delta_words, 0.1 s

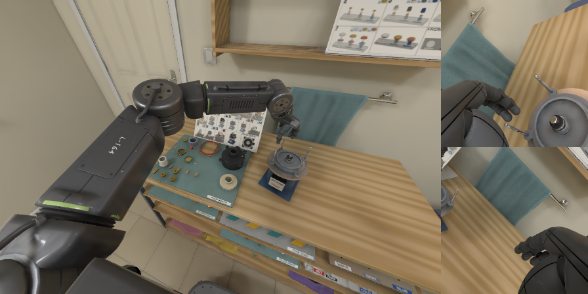R 476 228 146, 0 100 0, 31 0 95, 81, tips 13 -10 103, 18 89 104, 3 90 105, -11 90 102, -24 88 86. L 239 341 427, 0 100 1, -87 0 -49, 54, tips 13 -6 105, 20 -73 106, 5 -73 105, -8 -34 55, -18 -32 50. Base. Head 18 42. Camera 610, 0 67 74, 100 0 0

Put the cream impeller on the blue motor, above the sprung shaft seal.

R right 0 tipaway 0 L left 66 down 25 away 4 tipnear 1 ccw 9 open 1t500500500i500500500m500500500r500500500l500500499 B500500500
